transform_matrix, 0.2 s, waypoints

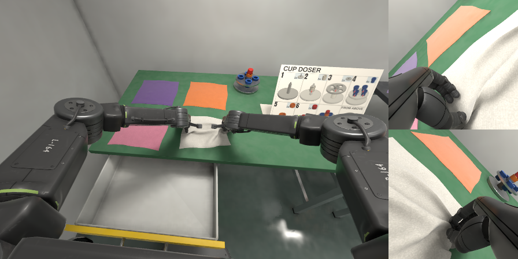R 618 -100 864, 0 0 -100, 100 1 0, 0, tips 15 42 100, 19 52 106, 3 48 104, -11 43 102, -23 45 92. L 615 85 865, 1 0 -100, -100 0 -1, 24, tips 13 -23 104, 19 -59 106, 4 -59 105, -11 -59 102, -24 -59 92. Base. Head 5 50. Camera 132 7 1444, 64 6 -77, 9 -100 0
right matrix: -0.006 1.000 0.004 0.618 1.000 0.006 0.001 -0.100 0.001 0.004 -1.000 0.864; gripper: 0.000; thumb: 0.015 0.042 0.100; index: 0.019 0.052 0.106; middle: 0.003 0.048 0.104; ring: -0.011 0.043 0.102; little: -0.023 0.045 0.092
left matrix: -0.001 -1.000 0.006 0.615 -1.000 0.001 -0.002 0.085 0.002 -0.006 -1.000 0.865; gripper: 0.024; thumb: 0.013 -0.023 0.104; index: 0.019 -0.059 0.106; middle: 0.004 -0.059 0.105; ring: -0.011 -0.059 0.102; little: -0.024 -0.059 0.092
base: 0.000 0.000 0.000
head: 0.088 0.873

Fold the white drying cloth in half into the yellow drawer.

right thumb: 0.018 0.068 0.082; index: 0.016 0.026 0.094; middle: 0.004 0.039 0.099
left matrix: 0.000 -1.000 0.004 0.614 -1.000 0.000 -0.002 0.084 0.002 -0.004 -1.000 0.867; gripper: 0.062; thumb: 0.013 0.000 0.104; index: 0.018 -0.076 0.106; middle: 0.004 -0.078 0.105; ring: -0.011 -0.077 0.102; little: -0.024 -0.077 0.091
